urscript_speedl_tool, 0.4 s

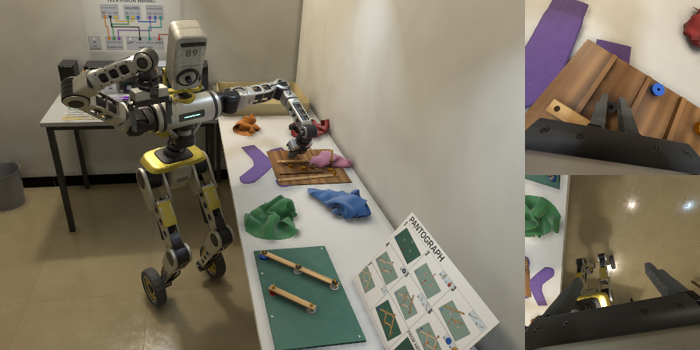R -333 577 1279, 0 100 0, -79 0 -61, 110. L 192 971 1855, -27 83 48, 87 0 49, 18. Base. Camera 999, 2 51 86, 100 -5 0

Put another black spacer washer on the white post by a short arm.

speedl(in_tool([0.000, 0.000, 0.000, 0.00, 0.00, 0.00]), a=5) # right
rq_move(0) # right
speedl(in_tool([-0.005, 0.000, 0.007, 0.00, 0.00, 0.00]), a=5) # left
rq_move(222) # left
set_base([0.000, 0.000, 0.000])
